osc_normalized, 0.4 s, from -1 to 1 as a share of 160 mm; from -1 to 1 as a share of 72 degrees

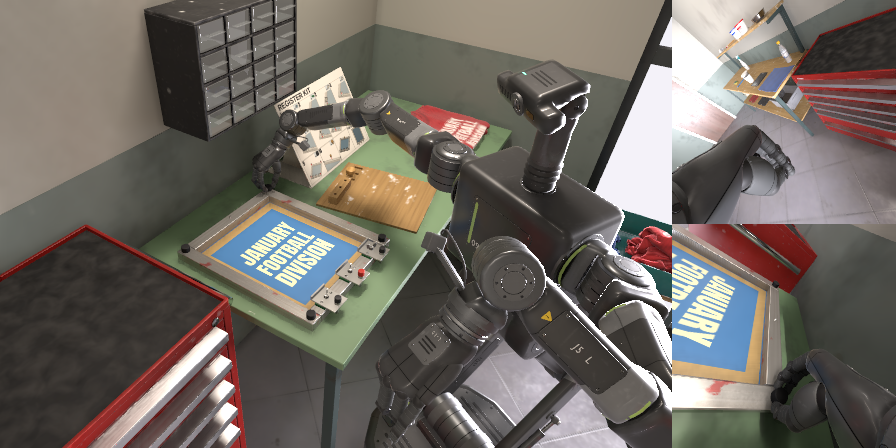R 264 -769 48, 0 0 -100, 100 6 0, 16, tips 15 29 124, 25 60 125, 6 60 125, -10 43 56, -22 42 51. L 503 247 402, 0 0 -100, -100 0 0, 0, tips 13 -49 121, 21 -45 123, 5 -50 125, -12 -51 122, -28 -88 110. Base. Camera 780 520 975, -41 -67 -61, -87 49 5

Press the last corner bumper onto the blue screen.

[-0.003, 0.002, 0.029, 0.000, 0.000, 0.000, 0.98, 0.000, 0.000, 0.000, 0.000, 0.000, 0.000, 0.000, 0.000, 0.000, 0.000, 0.000, 0.000, 0.000, 0.000, 0.000, 0.001, -0.003, 0.000, 0.000, 0.000, 0.000, 0.99, 0.000, 0.000, 0.000, 0.000, 0.000, 0.000, 0.000, 0.000, 0.000, 0.000, 0.000, 0.000, 0.000, 0.000, 0.000, 0.000, 0.000, 0.000]
